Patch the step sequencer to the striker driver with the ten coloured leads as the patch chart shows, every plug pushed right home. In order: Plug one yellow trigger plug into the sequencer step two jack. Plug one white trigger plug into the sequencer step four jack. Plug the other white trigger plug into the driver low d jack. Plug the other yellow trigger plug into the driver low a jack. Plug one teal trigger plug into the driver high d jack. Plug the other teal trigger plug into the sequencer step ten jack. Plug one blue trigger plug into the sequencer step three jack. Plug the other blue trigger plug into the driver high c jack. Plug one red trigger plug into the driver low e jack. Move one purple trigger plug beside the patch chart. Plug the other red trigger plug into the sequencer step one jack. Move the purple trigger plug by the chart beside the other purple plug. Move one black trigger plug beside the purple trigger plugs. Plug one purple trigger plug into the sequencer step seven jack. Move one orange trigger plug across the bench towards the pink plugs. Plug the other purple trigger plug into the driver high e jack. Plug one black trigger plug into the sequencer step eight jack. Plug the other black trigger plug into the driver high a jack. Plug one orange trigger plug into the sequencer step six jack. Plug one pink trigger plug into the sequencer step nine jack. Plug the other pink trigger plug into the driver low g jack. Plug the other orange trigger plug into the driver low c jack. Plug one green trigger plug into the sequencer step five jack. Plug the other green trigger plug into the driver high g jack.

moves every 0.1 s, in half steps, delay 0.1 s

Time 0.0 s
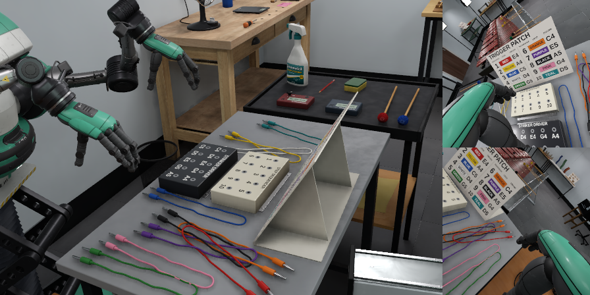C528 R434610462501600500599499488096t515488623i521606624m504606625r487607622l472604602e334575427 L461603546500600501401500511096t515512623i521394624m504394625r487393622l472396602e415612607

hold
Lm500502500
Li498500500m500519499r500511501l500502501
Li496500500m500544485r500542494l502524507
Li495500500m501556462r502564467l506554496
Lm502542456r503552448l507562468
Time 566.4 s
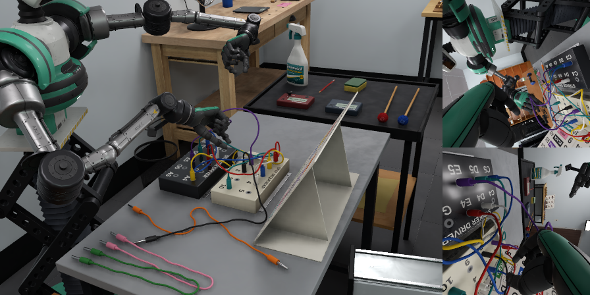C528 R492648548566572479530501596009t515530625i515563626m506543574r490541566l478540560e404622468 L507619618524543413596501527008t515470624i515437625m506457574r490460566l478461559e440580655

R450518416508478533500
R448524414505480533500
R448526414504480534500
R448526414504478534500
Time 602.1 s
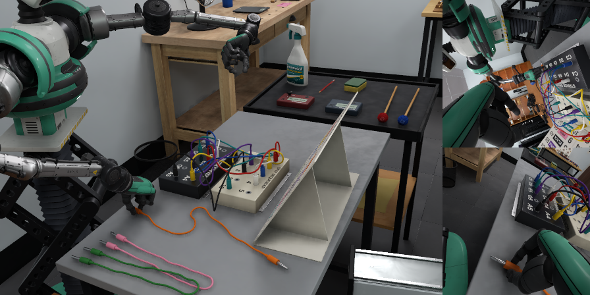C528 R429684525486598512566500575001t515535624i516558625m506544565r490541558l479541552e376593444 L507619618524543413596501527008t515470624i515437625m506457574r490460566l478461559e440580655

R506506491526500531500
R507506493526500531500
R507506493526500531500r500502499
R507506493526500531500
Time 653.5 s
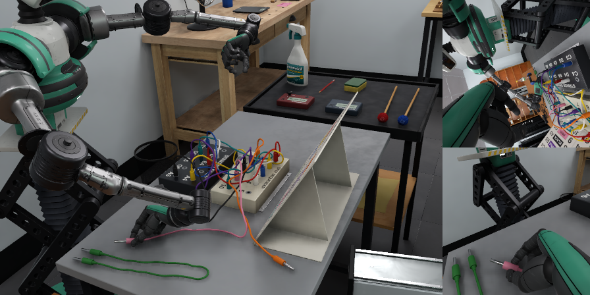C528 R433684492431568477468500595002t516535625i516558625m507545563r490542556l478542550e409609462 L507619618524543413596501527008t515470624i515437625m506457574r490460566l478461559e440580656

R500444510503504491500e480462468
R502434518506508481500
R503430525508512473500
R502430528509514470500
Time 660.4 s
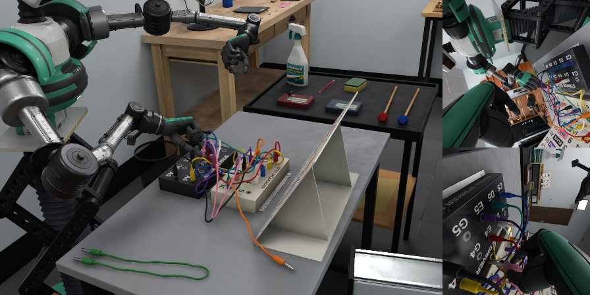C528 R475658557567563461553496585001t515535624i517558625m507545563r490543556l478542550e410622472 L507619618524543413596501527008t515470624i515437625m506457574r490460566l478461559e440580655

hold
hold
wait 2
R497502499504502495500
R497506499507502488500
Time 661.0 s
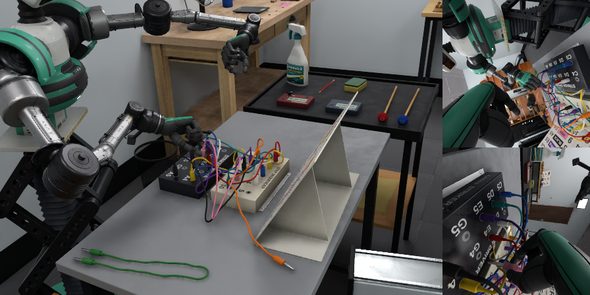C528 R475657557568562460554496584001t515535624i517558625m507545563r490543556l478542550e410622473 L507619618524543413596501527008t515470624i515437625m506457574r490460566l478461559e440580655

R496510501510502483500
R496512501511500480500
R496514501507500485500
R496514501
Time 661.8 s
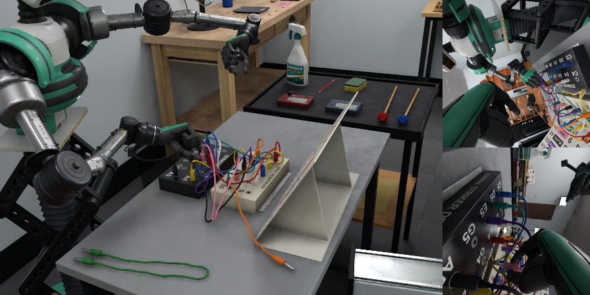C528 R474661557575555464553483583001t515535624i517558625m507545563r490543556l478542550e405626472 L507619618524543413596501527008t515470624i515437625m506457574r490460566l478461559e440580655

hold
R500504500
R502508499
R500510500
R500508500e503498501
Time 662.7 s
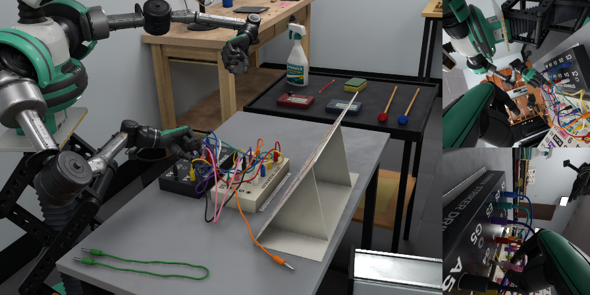C528 R474664557575555464553483583001t515535624i517558625m507545563r490543556l478542550e406626472 L507620618524543413596501527008t515470624i515437625m506457574r490460566l478461559e440580656

hold
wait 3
R498502501
R495504503
R490506507
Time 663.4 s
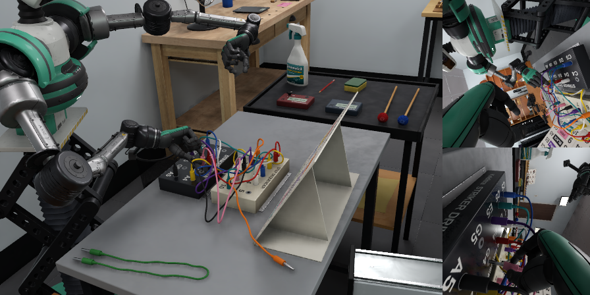C528 R474664557575555464553483583001t515535624i517558625m507545563r490543556l478542550e406626473 L507619618524543413596501527008t515470624i515437625m506457574r490460566l478461559e440580656

R487504506
R489506505
R493510505
R497512502
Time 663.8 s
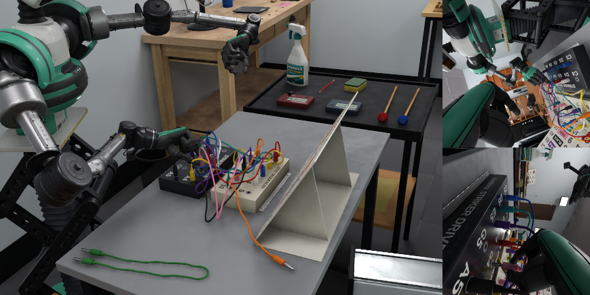C528 R472665559575555464553482583001t515535624i517558625m507545563r490543556l478542550e405627473 L507619618524543413596501527008t515470624i515437625m506457574r490460566l478461559e440580656

R498512501
hold
hold
hold
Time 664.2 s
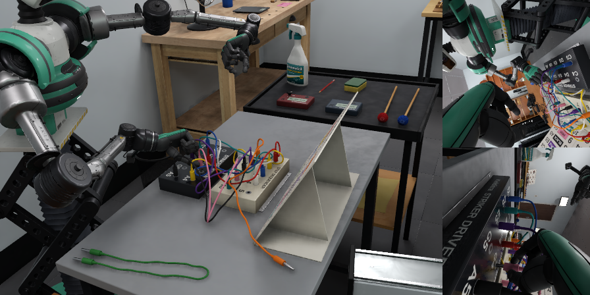C528 R472667559575555464553482583001t514535624i517558625m507545563r490543556l478542550e405628474 L507619618524543413596501527008t515470624i515437625m506457574r490460566l478461559e440580656

Rt502511497i500489496
R500500500t501504499i500496499
Rt500499500i500501500
R500498500499500503500i501501500
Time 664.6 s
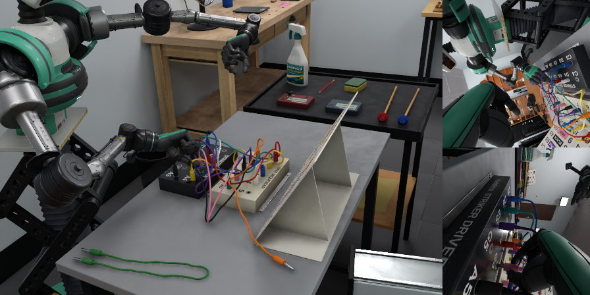C528 R472667559575555464553482583002t513534624i516559626m507545563r490543556l478542550e405628474 L507619618524543413596501527008t515470624i515437625m506457574r490460566l478461559e440580656

R500498500494500509500t501498500i501502500
R503496501487500513500t500498500i500502500
R503496501484498519500t500498500i500502500
R503496501484498519500t500499500m500499502r500499502l500499501
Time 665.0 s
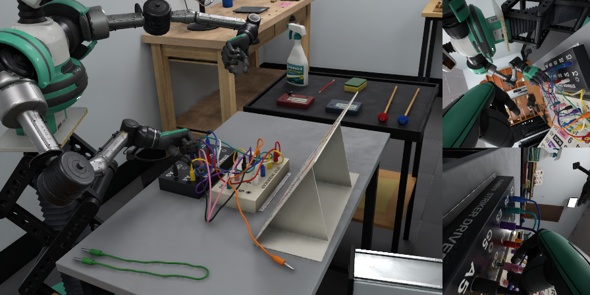C528 R472667559570559460554493584006t514532624i517561626m507545563r490543556l478542550e407627475 L507619618524543413596501527008t515470624i515437625m506457574r490460566l478461559e440580656

R502496499489500512500t501499500i499501500m500499506r500498503l500499503
Rm500498507r500498507l501498506
Ri499501500m500499507r500500505l500499504
Rm499500505r500499503
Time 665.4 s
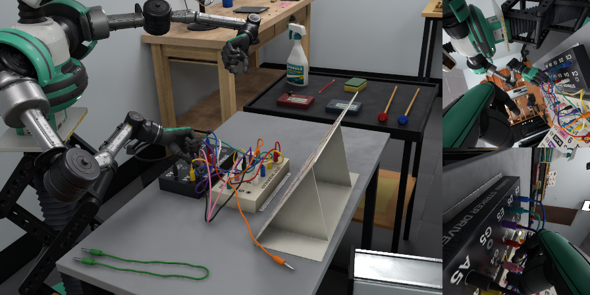C528 R472666559567561457554500584007t514531624i516562626m507543569r490541561l478540555e409626476 L507619618524543413596501527008t515470624i515437625m506457574r490460566l478461559e440580656

Rt501503500i500497500m499501504r500499504l501499504
Rt501505500i500494500l501499504
hold
Rt500505500i500499500m500500501
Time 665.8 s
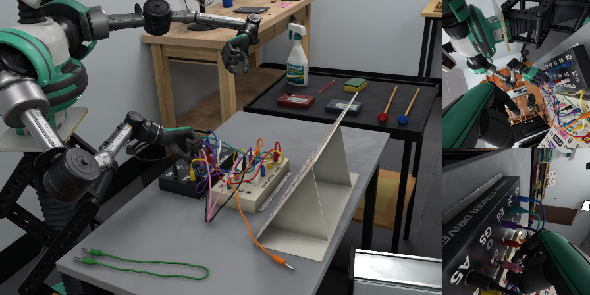C528 R472666559567561457554500584003t515534625i516560626m506543574r490540566l479539559e409626476 L507619618524543413596501527008t515470624i515437625m506457574r490460566l478461559e440580656

Rt500508498i501490497
Rt502523491i504475490m500500498r500500498l500501498
R500500500t504535482i507463480m500500497r500500497l501500497
Rt505538480i508461477m500500497
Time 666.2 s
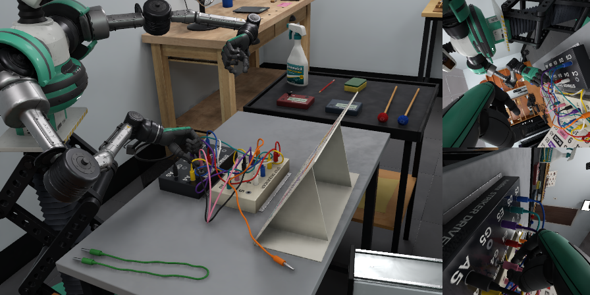C528 R472666559567561457554500584000t515536624i517559626m506543573r490540565l479539558e409626476 L507619618524543413596501527008t515470624i515437625m506457574r490460566l478461559e440580656

Rm500500497r500500497l501500497
Rm500500497r500500497
Ri508461477m500500497l500500498
Rm500500497r500500497l500500498
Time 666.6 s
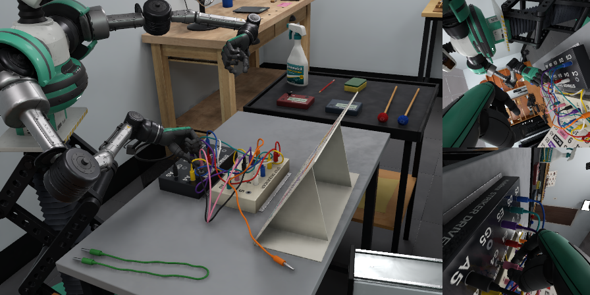C528 R472666559567561457554500584000t515537624i516559626m506544569r490540561l479539555e409626476 L507619618524543413596501527008t515470624i515437625m506457574r490460566l478461559e440580656

hold
Rm500500497r500501497l500501498
R500504500
R500510500m500500497l500501498
R499516498m500500497r499501499
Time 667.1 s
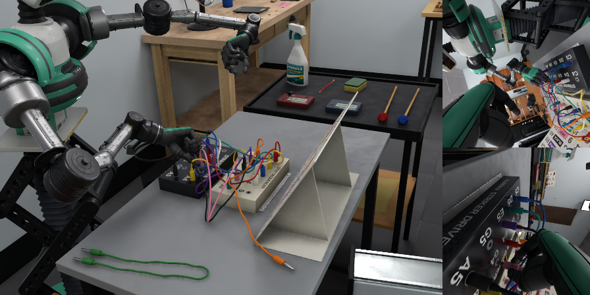C528 R472667559567560457554500584000t514537624i516559626m506544566r490541558l479540552e409626476 L507619618524543413596501527008t515470624i515437625m506457574r490460566l478461559e440580656

R499520498
R499524498m500501498r499501499l500501499
R501526497
R501530497
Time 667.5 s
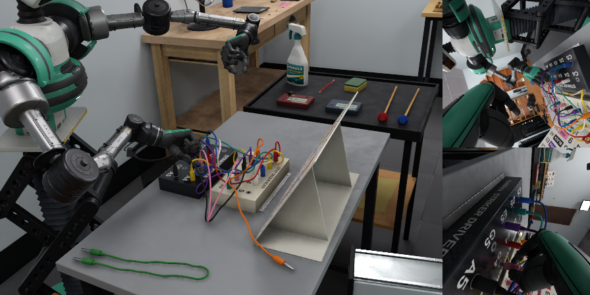C528 R472668559568560457554499584000t512537624i516559626m506545563r490542557l478541551e409627477 L506619618524543413596501527008t515470624i515437625m506457574r490460566l478461559e440580656

R502528496r500502499e501500502
R502520496
hold
R502514496
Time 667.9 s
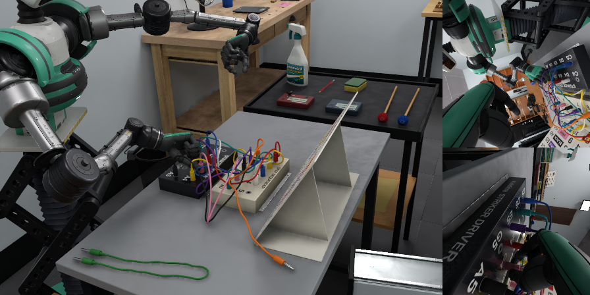C528 R472671559568560458554499584000t512537624i516559626m506545562r490543556l478542551e409627477 L506619618524543413596501527008t515470624i515437625m506457574r490460566l478461559e440580655

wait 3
R502516496
R502518496
hold
R502518496
hold
hold
R502508499t504520492i504478491
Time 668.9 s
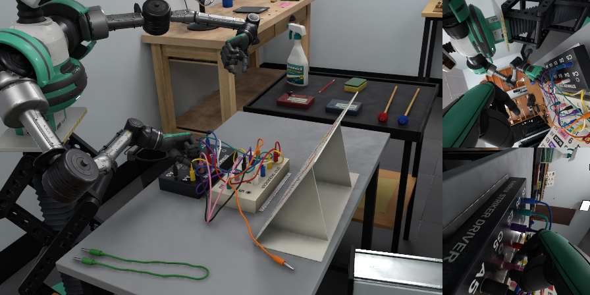C528 R472671559568560458554499584000t511537624i516559626m506545562r490543556l478542551e408627477 L506619618524543413596501527008t515470624i515437625m506457574r490460566l478461559e440580655

R500502500t501500500i500499500
R500500500t500499500i500501500
Rt500499500i499502500
R495494503t500499499
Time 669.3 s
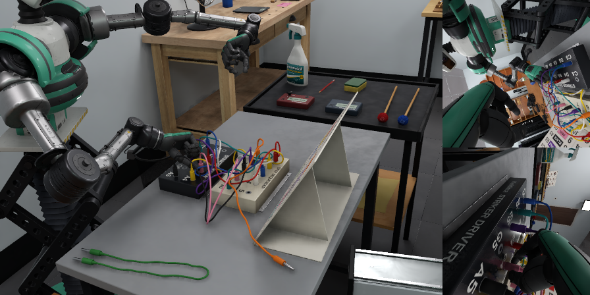C528 R472671559567561457554500584003t511535624i516560626m506545562r490543556l478542551e409627477 L507620618524543413596501527008t515470624i515437625m506457574r490460566l478461559e440580655

R490482507i500502500
R482462512t500499500
R477446513t501499500i500500499m500499503r500498502l500499502
R480426509501502502500t502499501m500499504r500499503l500499503
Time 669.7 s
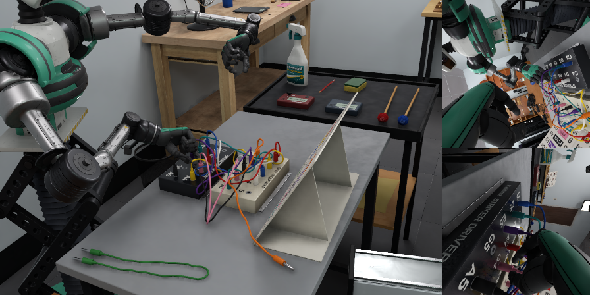C528 R469664561567561457554500584005t511534624i516562626m506545563r490543556l478541551e409627478 L507619618524543413596501527008t515470624i515437625m506457574r490460566l478461559e440580656

R486414500503508505500t503500501m500499508r500498507l501498506e518484502
R494418473509520513500i500499500r500500505l500500504e517480493
R503428444515532521500t502500500m500500504r500499503l500500502e508478483
R508440424521542527500m500500502r500500502l500500502e496480473
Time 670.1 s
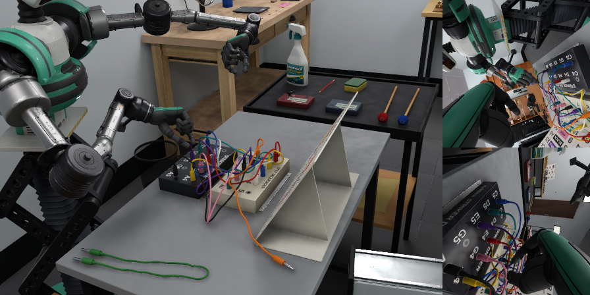C528 R466648556556569454564500577004t514533625i516561625m506544570r490542562l478540556e412624476 L507620618524543413596501527008t515470624i515437625m506457574r490460566l478461559e440580655

R510444416525546526500m500500502r500500502e490478468
R511454410528548527500m500500502r500500502
R516464407530548523500m500500502r500500502l501500502
R522484400531548520500m500500502
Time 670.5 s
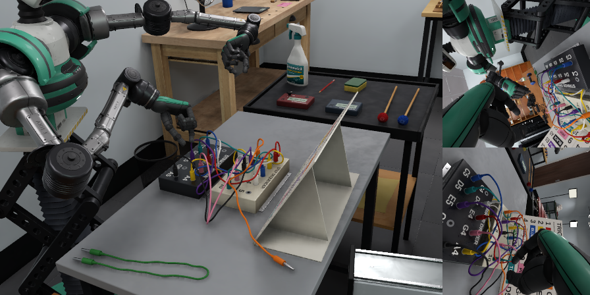C528 R467640540530584455583500556004t515533624i516561625m506543572r490541564l478540558e410620470 L507619618524543413596501527008t515470624i515437625m506457574r490460566l478461559e440580655

R525502395532546519500m500500502r500499501
R529514393535546515500r500499501l500499501
R529516393534546511500
R526518393536546507500
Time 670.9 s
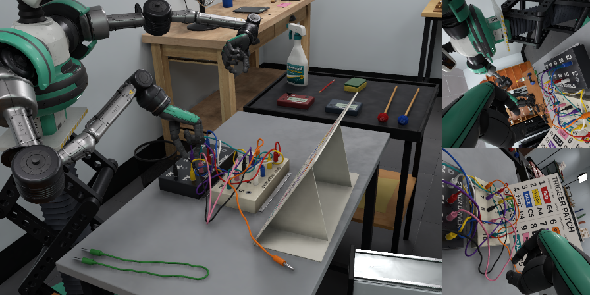C528 R472641520507596472597501526004t515533624i516560625m506543574r490540566l479539560e399615459 L507619618524543413596501527008t515470624i515437625m506457574r490460566l478461559e440580655

R525518391537546504500e436450452
R525518391537548501500e438444455
R525518391536548500500e442440462
R523520392537546497500
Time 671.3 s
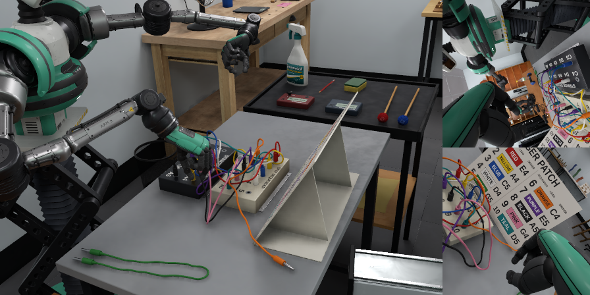C528 R476645498499600498600501493004t515533624i516560625m506543574r490540566l478539560e386606450 L507619618524543413596501527008t515470624i515437625m506457574r490460566l478461559e440580655

R524520394536546492500
R526524400535544488500
R534528409533542487500
R551536426529540485500
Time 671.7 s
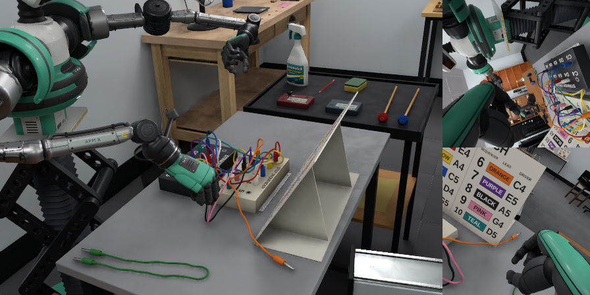C528 R482650477508597523593501462004t515533624i516560625m506543574r490540566l478539560e376593444 L507619618524543413596501527008t515470624i515437625m506457574r490460566l478461559e440580655

R568546446526538485500
R578554459523536484500
R582556463522534483500
R582556471518530483500
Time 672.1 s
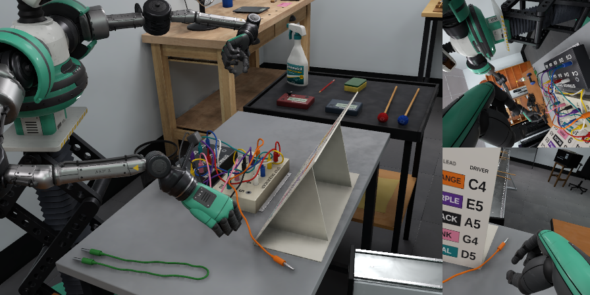C528 R496659466526589537580502440004t515533624i516560625m506543574r490540566l478539560e379605448 L507619618524543413596501527008t515470624i515437625m506457574r490460566l478461559e440580655

R583554480514526485500
R589550495508518490500
R592544510503508493500
R576532516
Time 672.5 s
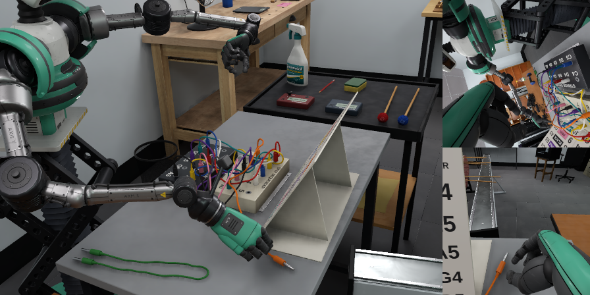C528 R514670462539583540569502428004t515533624i516560625m506543574r490540566l478539560e390620459 L507619618524543413596501527008t515470624i515437625m506457574r490460566l478461559e440580655

R552520515
R527508511
R510500508497500499500
hold
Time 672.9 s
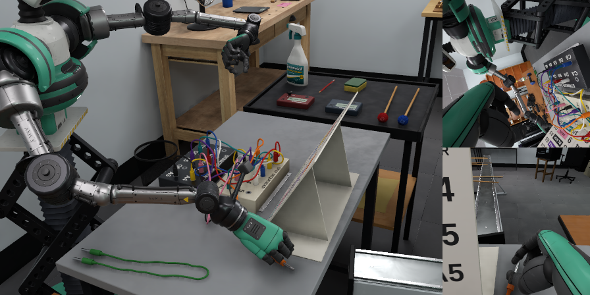C528 R524674464540582540569501428004t515533624i516560625m506543574r490540566l478539560e402623468 L507619618524543413596501527008t515470624i515437625m506457574r490460566l478461559e440580655

hold
hold
hold
R502508503t500502500i500498500
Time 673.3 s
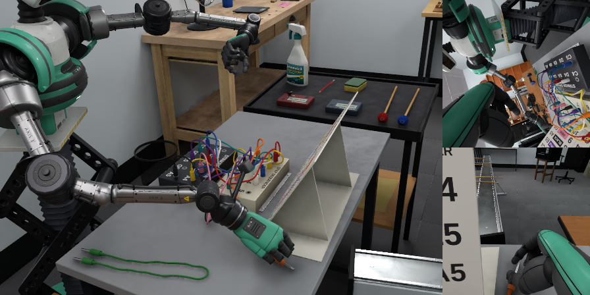C528 R524674464540583539569501428004t515533624i516560625m506543574r490540566l478539560e402623468 L507619618524543413596501527008t515470624i515437625m506457574r490460566l478461559e440580655

R503518508t501508498i501492498m500500499r500500499l501500499
R504526509501502497500t500502500i500498500m499500500r501500500l501500500
R503528512t501505499i501495499m500500499r500500499
R502528511t501513495i502488495m500500497r500500498l500501498
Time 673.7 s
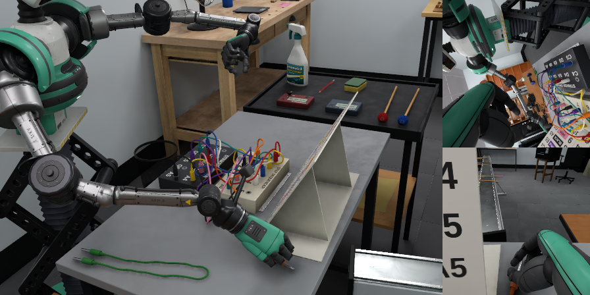C528 R524678465541582539569500427000t515537624i516556625m506543574r491540566l479539559e403625470 L507619618524543413596501527008t515470624i515437625m506457574r490460566l478461559e440580655

R503524508t499500500i500499500m500500501r499500500l500501500
R503522505t500506498i501494498m500500499r500500499l500500499
R501520502t499496502i499505502m500500502r500500502l500500501
R498514497t500500501i500501500r500500501
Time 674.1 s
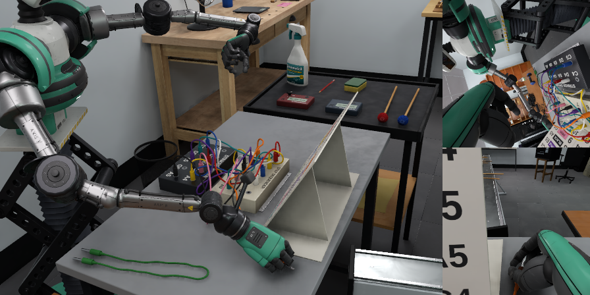C528 R525683467541582539569500427000t515541623i517552624m506543573r490540565l479539559e405626472 L507619618524543413596501527008t515470624i515437625m506457574r490460566l478461559e440580655

R493510493499502498500t500496501i499504501l500500501
R485506489500506500500t500497501
R478504486500506500500t498497501e479502483
R474504484500506500500t497497501i500502501
